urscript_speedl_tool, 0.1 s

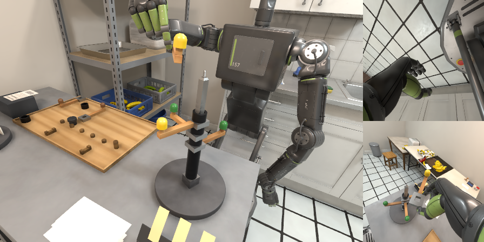R -25 66 448, 34 94 0, 7 -3 -100, 21, tips 14 22 124, 14 71 125, 7 45 63, -10 43 56, -22 42 51. L 560 866 699, 54 49 68, -5 -79 61, 50, tips 15 -14 125, 21 -79 126, 4 -80 125, -12 -80 122, -28 -82 109. Base. Camera 1327, 4 51 86, 100 -7 0

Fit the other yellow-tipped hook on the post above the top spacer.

speedl(in_tool([-0.004, 0.001, 0.000, 0.02, -0.02, 0.01]), a=5) # right
rq_move(242) # right
set_thumb([0.000, 0.000, 0.000]) # right
set_index([0.000, 0.000, 0.000]) # right
set_middle([0.000, 0.000, 0.000]) # right
set_ring([0.000, 0.000, 0.000]) # right
set_little([0.000, 0.000, 0.000]) # right
speedl(in_tool([0.000, 0.000, 0.000, 0.00, 0.00, 0.00]), a=5) # left
rq_move(123) # left
set_thumb([0.000, 0.000, 0.000]) # left
set_index([0.000, 0.000, 0.000]) # left
set_middle([0.000, 0.000, 0.000]) # left
set_ring([0.000, 0.000, 0.000]) # left
set_little([0.000, 0.000, 0.000]) # left
set_base([0.010, -0.105, 0.29])
